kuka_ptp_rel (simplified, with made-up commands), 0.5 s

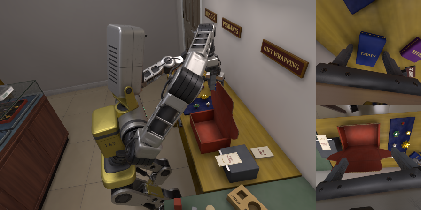R joints 145 7 -115 70 -34 98 -126, 403 -21 301, 0 0 -100, 0 100 0, 110. L joints 102 21 -125 40 -69 74 -124, 644 297 18, 15 13 -98, -66 75 0, 75. Torso joints 308. Base. Camera 71 -664 728, 13 79 -60, 95 -26 -14

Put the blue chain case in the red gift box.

R: PTP_REL {A1 0.21, A2 0.83, A3 -0.01, A4 1.02, A5 -0.15, A6 -0.18, A7 0.07}
L: PTP_REL {A1 0.37, A2 0.10, A3 0.05, A4 0.28, A5 0.02, A6 0.27, A7 0.10}
L: GRIP(44.0)
